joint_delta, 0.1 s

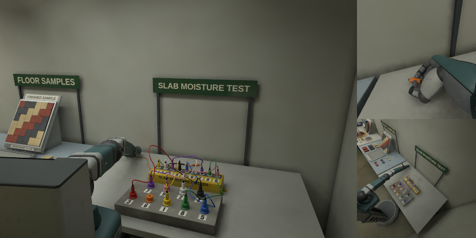R joints -5 92 25 2 65, 927 117 2, 52 59 -61, 76 -66 1, 2, tips 18 33 107, 18 56 110, 6 45 63. Torso joints 659. Base. Camera -420 -315 597, 96 9 -25, 9 -100 0

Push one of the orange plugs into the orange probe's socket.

R500504493503500498t503524483i507473477m500500500 T504 B500500500
